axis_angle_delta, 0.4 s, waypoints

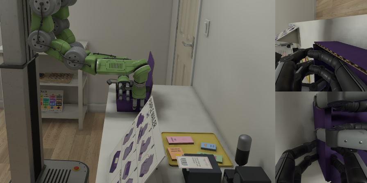R 509 -116 33, -1 38 -93, -5 92 38, 8, tips 18 -13 144, 18 10 144, -18 10 145, -18 -12 143. L 439 -116 57, 8 -83 -55, -3 55 -83, 0, tips 19 -21 130, 18 -23 146, -18 -20 150, -18 -20 130. Base. Camera 473 -1681 689, 2 94 -34, 100 0 5

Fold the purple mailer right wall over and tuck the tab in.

right position: -0.1 0.1 -0.3; rotation: 0.49 0.87 0.11 0.5; gripper: 0.7; thumb: 0.0 -0.1 0.0; index: 0.0 -0.1 0.0; middle: 0.0 -0.1 0.0; ring: 0.0 0.0 0.1
left position: -0.5 0.1 -1.6; rotation: 0.79 0.61 0.00 1.8; thumb: 0.0 -0.3 0.1; index: 0.0 4.7 -2.8; middle: 0.0 6.1 -4.5; ring: 0.0 -1.7 -1.1
base: 0.0 0.0 0.0
